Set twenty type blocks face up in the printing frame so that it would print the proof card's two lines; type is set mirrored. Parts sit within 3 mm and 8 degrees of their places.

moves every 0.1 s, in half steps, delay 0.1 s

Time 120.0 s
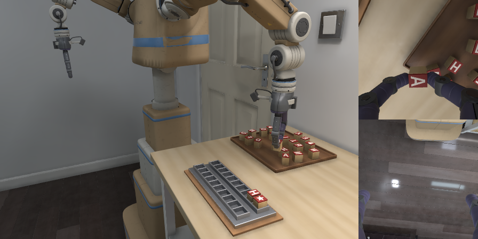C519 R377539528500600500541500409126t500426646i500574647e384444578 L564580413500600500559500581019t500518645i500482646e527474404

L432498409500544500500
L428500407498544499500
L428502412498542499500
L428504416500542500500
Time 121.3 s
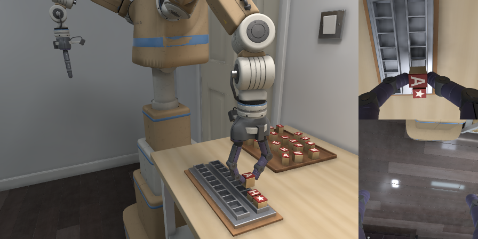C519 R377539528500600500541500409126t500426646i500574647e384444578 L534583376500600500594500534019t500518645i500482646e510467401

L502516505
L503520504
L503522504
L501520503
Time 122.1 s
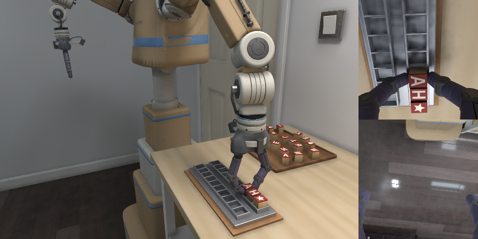C519 R377539528500600500541500409126t500426646i500574647e384444578 L534590377500600500594500534021t500519646i500482646e513472401

Lt500505500i500495500
Lt500504500
hold
Lt500501500
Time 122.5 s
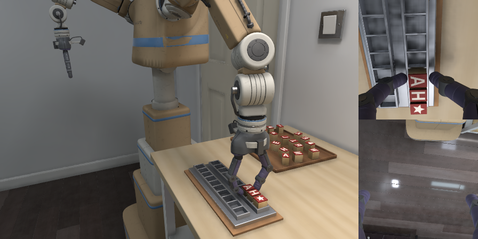C519 R377539528500600500541500409126t500426646i500574647e384444578 L535591377500600500594500534030t500523646i500477647e514473401

Lt500501500i500499500
L498496504
L498494504
hold
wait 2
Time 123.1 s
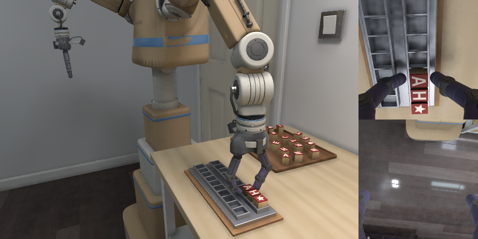C519 R377539528500600500541500409126t500426646i500574647e384444578 L534591377500600500594500534032t500524646i500476647e513472401

L503486504
L503474504
L501462503
L502460505i500501500
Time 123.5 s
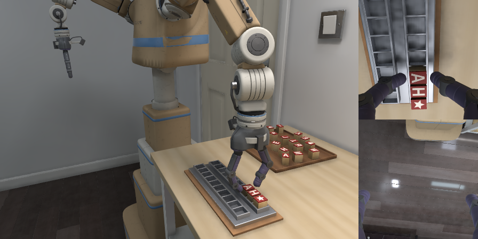C519 R377539528500600500541500409126t500426646i500574647e384444578 L534587377500600500594500534032t500524646i500476647e512471401

L507468522500496500500t500497499i500506498
L517478542500490500500t500501500i500501500
L530486574500484500500t500497500i500505499
L539492600502478501500t500500501i500498501
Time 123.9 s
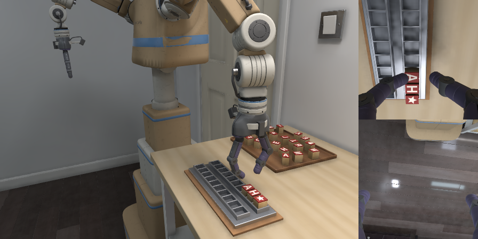C519 R377539528500600500541500409126t500426646i500574647e384444578 L536582382500600500592500539029t500524645i500479646e509466401

L543496618502474501500
L548496626500472500500
L549498628500472500500
L547498627500472500500
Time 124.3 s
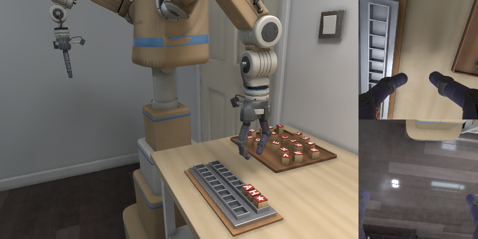C519 R377539528500600500541500409126t500426646i500574647e384444578 L546581406500600500583500555029t500523646i500478647e513466401

L549504628502472501500
L548508626502474501500
L545516619500474500500
L541520613500476500500
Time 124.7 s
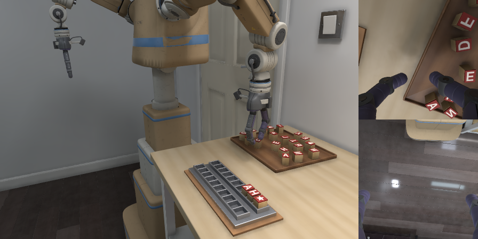C519 R377539528500600500541500409126t500426646i500574647e384444578 L556583432500600500571500571029t500523646i500477647e526474404

L533518589500482500500
L523512561500486500500
L511504530
hold
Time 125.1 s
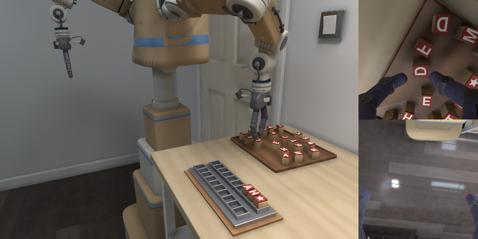C519 R377539528500600500541500409126t500426646i500574647e384444578 L562587449500600500561500579029t500523646i500477647e541484410

hold
hold
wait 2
L502500501
hold
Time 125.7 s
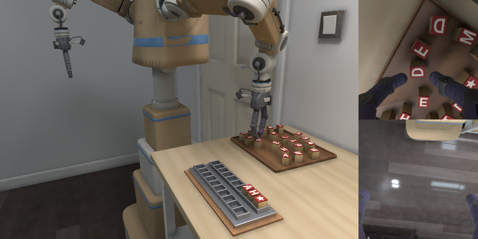C519 R377539528500600500541500409126t500426646i500574647e384444577 L562587449500600500561500579029t500523646i500477647e542485411

hold
hold
L499510502
L499522502
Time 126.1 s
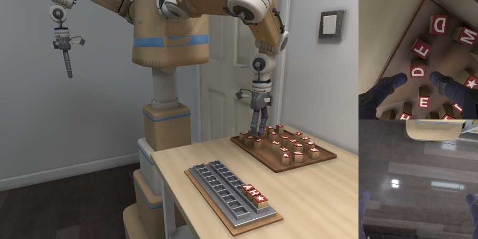C519 R377539528500600500541500409126t500426646i500574647e384444577 L562587449500600500561500579029t500523646i500477647e542485411

L499526502
L501522503t500495500i500505500
L501514503
L501506503t500495500i500505500
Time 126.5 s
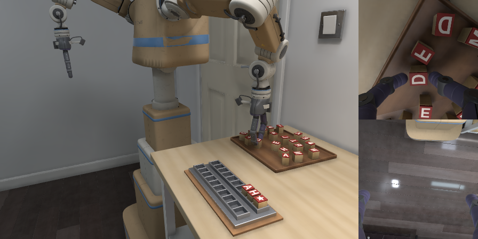C519 R377539528500600500541500409126t500426646i500574647e384444577 L562593449500600500561500579025t500521646i500479647e543487412

Lt500496499i500506498
Lt500491497i500514495
Lt500489495i500517493
Lt500490496i500514495
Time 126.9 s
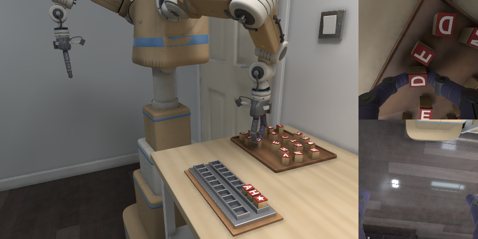C519 R377539528500600500541500409126t500426646i500574647e384444578 L562593449500600500561500579020t500518646i500482646e543488413

L501494503t500491497i500513496
L501480503
L501462503
L502450501t500492497
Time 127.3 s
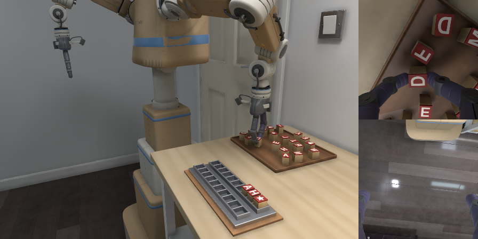C519 R377539528500600500541500409126t500426646i500574647e384444577 L562591449500600500561500579019t500518646i500482646e543487412

L500446500i500512496
L493456487499504502500t500493497i500511496
L484468469499510502500t500493498i500510497
L469480442499516502500
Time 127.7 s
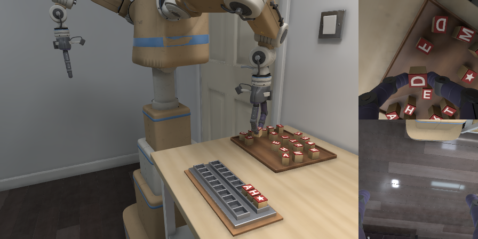C519 R377539528500600500541500409126t500426646i500574647e384444577 L561582446500600500563500578020t500518646i500482646e539482409

L457488417500522500500
L451494403500526500500
L450496400500528500500t500494498i500509497
L449496398500528500500e420458484
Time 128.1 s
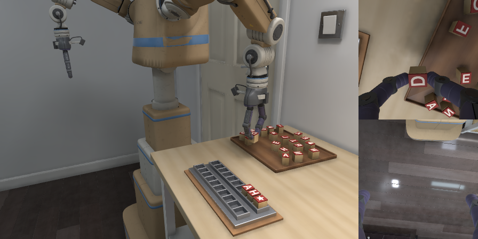C519 R377539528500600500541500409126t500426646i500574647e384444577 L551580429500600500575500566020t500518646i500482647e525473403

L449496398500528500500t500495498i500508497e427466490
L447500397500528500500
L447502397497528501500
L451506403498526499500t500494498
